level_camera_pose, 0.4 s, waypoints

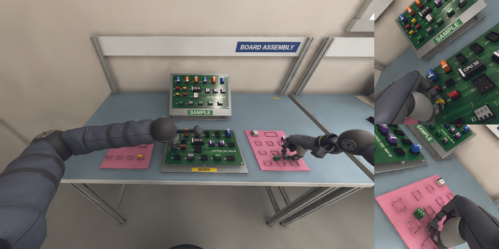R 426 493 346, 0 100 0, -34 0 94, 2, tips 15 34 124, 16 58 125, 6 44 70, -10 40 62, -21 39 56. L -56 469 383, 0 100 0, 4 0 -100, 0, tips 15 -37 124, 16 -55 126, 7 -45 63, -11 -43 56, -22 -42 51. Base. Camera 516, 0 67 74, 100 0 0
R607623336500600500466500594002t500500500i500500500m500500500r500500500l500500500 L486617346500600500504500400000t500500500i500500500m500500500r500500500l500500500 B500500500

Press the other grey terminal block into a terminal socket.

R603614336500600500466500594000t501512496i502488495m500500495r500501496l500501497 L486616345500600500504500400003t500504500i499496500l501501501
